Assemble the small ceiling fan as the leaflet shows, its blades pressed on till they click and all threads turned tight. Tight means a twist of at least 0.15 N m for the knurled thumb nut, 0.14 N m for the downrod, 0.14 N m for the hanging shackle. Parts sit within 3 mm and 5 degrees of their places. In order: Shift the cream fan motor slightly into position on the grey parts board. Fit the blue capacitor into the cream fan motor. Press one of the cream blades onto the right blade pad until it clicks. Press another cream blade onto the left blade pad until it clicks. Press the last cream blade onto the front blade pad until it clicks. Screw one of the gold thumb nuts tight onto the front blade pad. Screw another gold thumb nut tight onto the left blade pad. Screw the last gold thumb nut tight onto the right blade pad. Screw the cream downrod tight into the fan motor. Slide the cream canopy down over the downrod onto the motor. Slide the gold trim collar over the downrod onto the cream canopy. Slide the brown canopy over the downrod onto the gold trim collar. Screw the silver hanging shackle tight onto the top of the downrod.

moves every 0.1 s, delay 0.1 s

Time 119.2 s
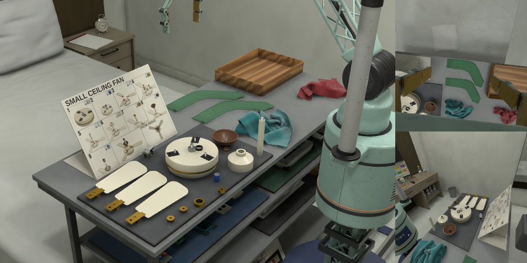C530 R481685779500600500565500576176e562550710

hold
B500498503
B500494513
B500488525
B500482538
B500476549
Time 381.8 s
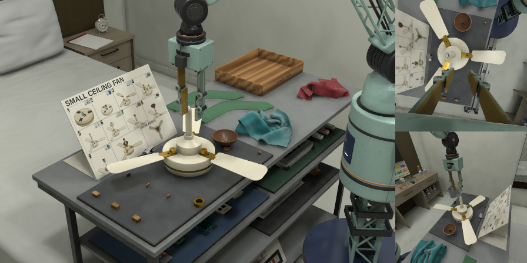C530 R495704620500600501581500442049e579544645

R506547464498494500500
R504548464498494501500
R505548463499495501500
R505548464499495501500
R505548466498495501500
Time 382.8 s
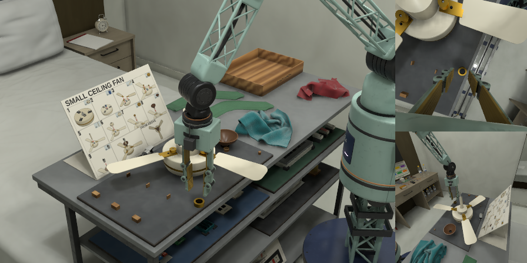C530 R500751586501600501590500456049e560570617

R501504500
R501502500
R500501500
hold
hold
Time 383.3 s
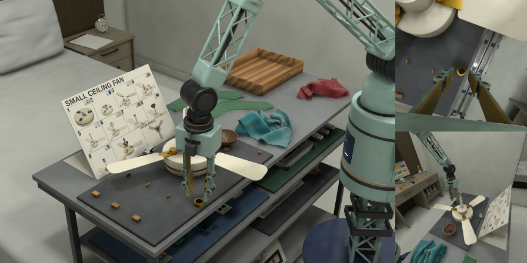C530 R500753586500600500590500457049e559571617

hold
R501506501
R502511502
R502515501
R500513500
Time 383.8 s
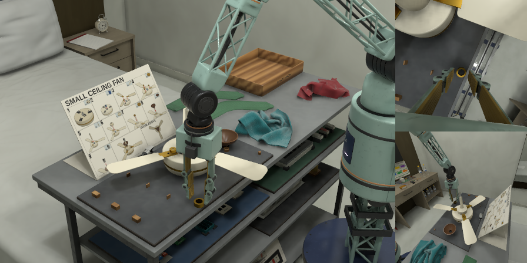C530 R501757586500600500590500457049e557573616

R499510500
R500506500
R501503500
hold
hold
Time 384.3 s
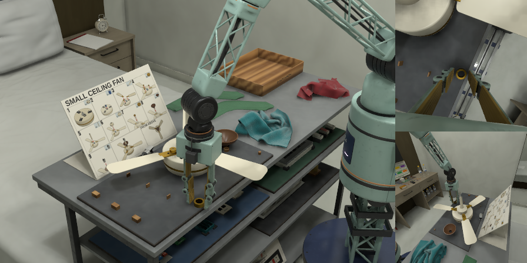C530 R501760586500600500590500457049e556575615

hold
R500500500500500500471
hold
hold
hold
hold
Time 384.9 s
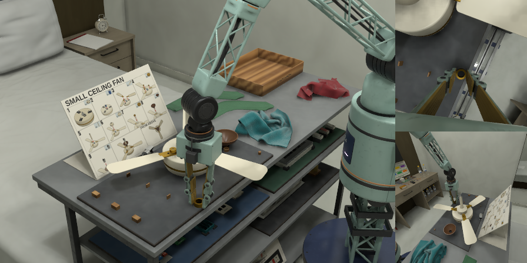C530 R501760586500600500590500457033e556575615

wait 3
R500498500
R500495500
R500490500
R500485502
R499478507
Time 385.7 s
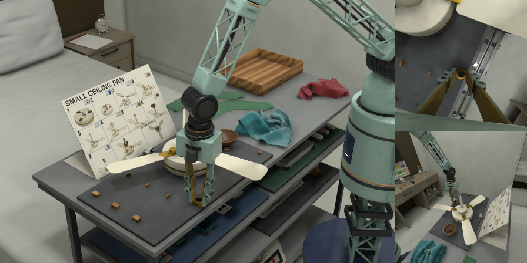C530 R501757586500600500590500457033e558572617

R498471512
R497463520
R496458527
R495455532
R494454535
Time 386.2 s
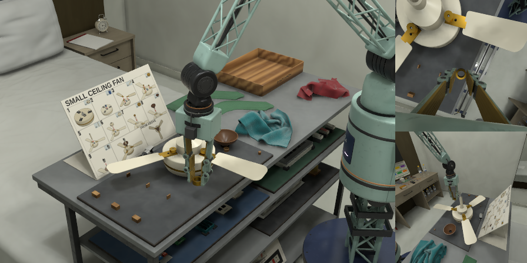C530 R499738596499600499590500457033e566558629

R494453537
R494454538
R494454538
R493454539
R493455539
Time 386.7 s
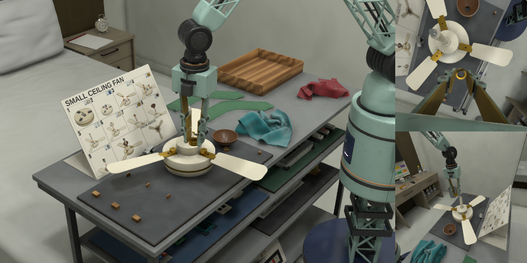C530 R496713617499600498590500457033e578544646

R493457540
R494461540
R494467538
R494481531
R496494524
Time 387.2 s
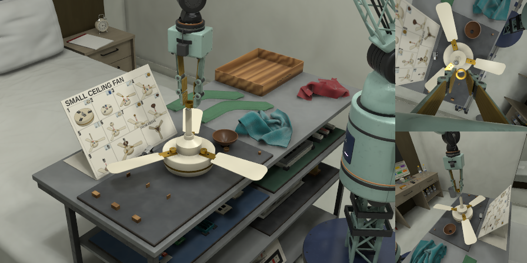C530 R492692637499600498590500457033e586537659

R497507514
R499513506
R499513501
R499509500
R500504500
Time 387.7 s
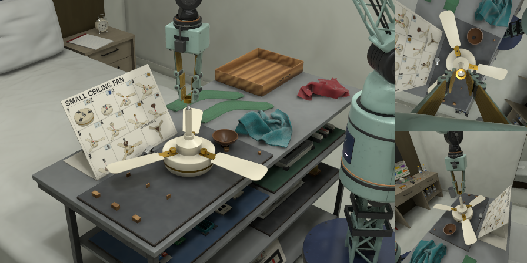C530 R491696643500600500590500457033e583539659

hold
hold
hold
hold
R500501500
R500502500
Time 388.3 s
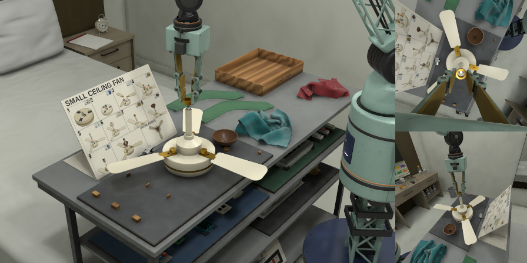C530 R491697643500600500590500457033e583539659

R500503500
R500504500
R500505500
R500505500
R500504500
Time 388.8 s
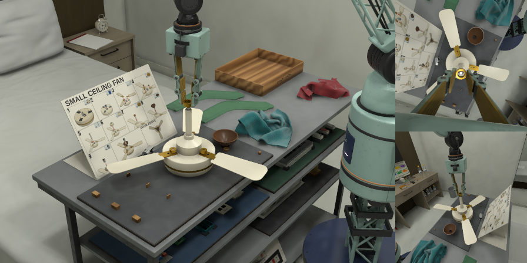C530 R491699643500600500590500457033e581540659

R500505500
R500505500
R500505500
R500504500
R500505499
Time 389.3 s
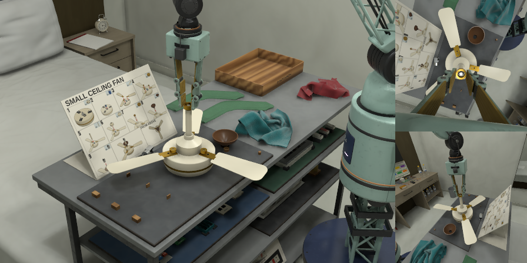C530 R491702643500600500590500457033e580541659

R500505500
R500505500
R500504500
R500504500
R501503500
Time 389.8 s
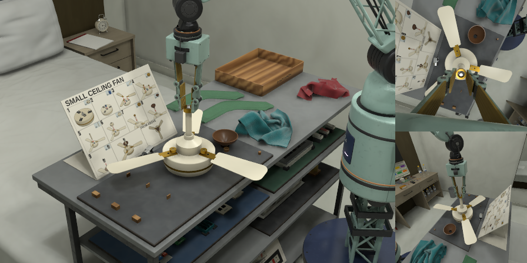C530 R491704643500600500590500457033e578542659

R501502500
hold
hold
hold
R500509500
R500520500
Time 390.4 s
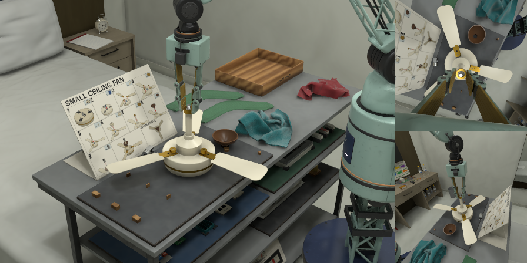C530 R491705643500600500590500457033e577542658

R499530500
R500534500
R500537500
R500535500
R500523500
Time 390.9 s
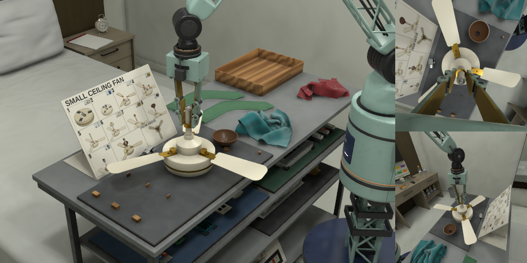C530 R491723643501600500590499457033e567551657

R500510500
hold
R500500500
hold
hold
R500500500500500500513
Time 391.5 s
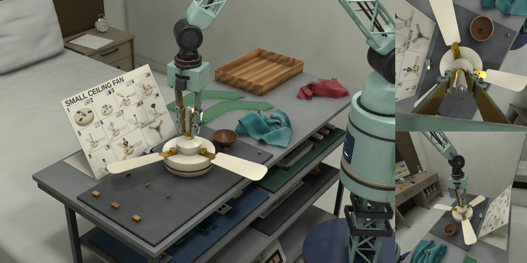C530 R491727643500600500590500457033e565552656

hold
hold
hold
hold
hold
R500493500
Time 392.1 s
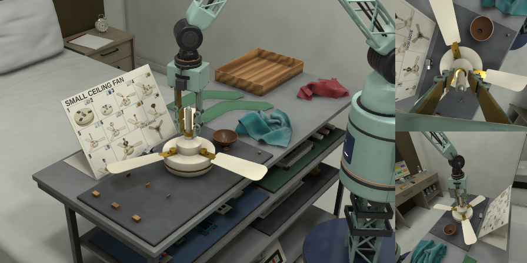C530 R491727643500600500590500457047e565552656

R500484500
R500470500
R500460500
R502452501
R504452504500501499540
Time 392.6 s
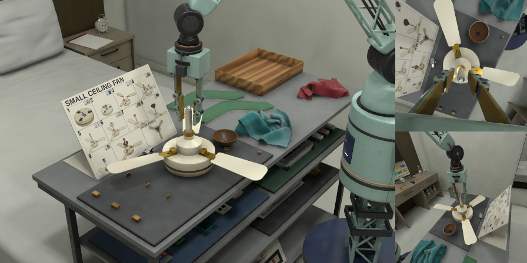C530 R492710643499600500590501457047e576543658

R510467510500504499540
R516487516500507499540
R523511523500510499540
R528528528500512499540
R530540530500513499537
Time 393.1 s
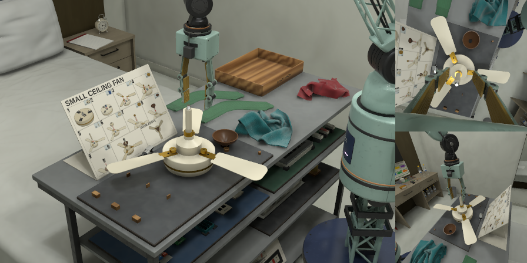C530 R501707653499600499583500444093e584538664

R530544529501513499500
R530545529501514499500
R529546528501514499500
R528545527501513500500
R525542524501511500500
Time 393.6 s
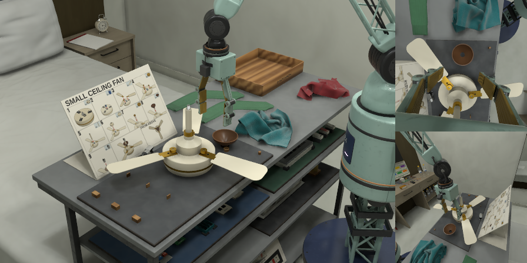C530 R517732669500600499565499424115e574544672

R522536520501509499500
R515529514501507499500
R508519507501504500500
R503510503
R501504501501500500500
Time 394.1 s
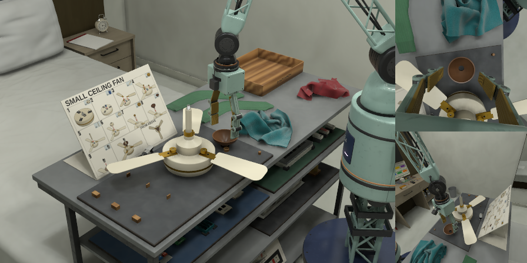C530 R524746675500600499557499418115e565551676

hold
hold
R502506500
R503512501
R502517501
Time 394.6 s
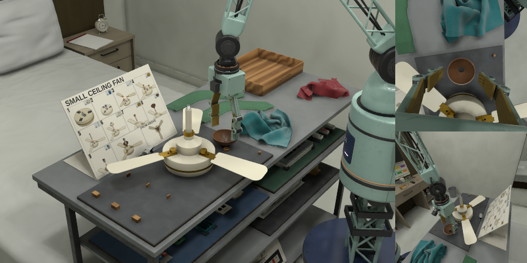C530 R525749676500600500557500418115e563553676

R501518501
R500515500
R500508500
hold
hold
